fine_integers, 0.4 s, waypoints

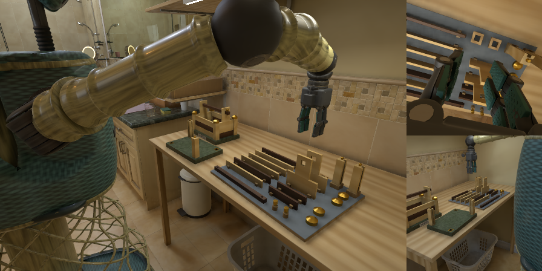R 874 -239 207, -1 0 -100, 28 -96 -1, 44. Base. Camera 283 -859 491, 27 89 -36, 95 -30 -3
87364,-23873,20654,-31055,-4437,111,4427,0,0,0

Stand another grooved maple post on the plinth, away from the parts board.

93164,-33548,16815,-31121,-4260,-21,4428,5,0,-3
